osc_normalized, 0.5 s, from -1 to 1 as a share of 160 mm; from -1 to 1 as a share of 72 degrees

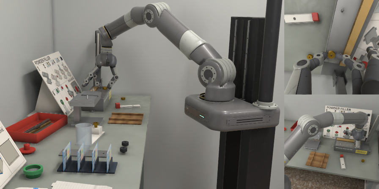R 361 -643 100, 5 -1 -100, 98 -20 5, 24, tips 0 -25 175, 30 111 167, 0 23 177, -30 103 173. Base. Camera 819 1273 493, -32 -92 -22, -94 33 2

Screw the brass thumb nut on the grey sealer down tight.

[-0.002, -0.003, -0.001, -0.002, -0.001, 0.755, 0.69, 0.000, 0.015, 0.001, 0.000, 0.080, -0.063, 0.000, -0.015, 0.001, 0.000, 0.112, -0.088, 0.000, 0.000, 0.000]
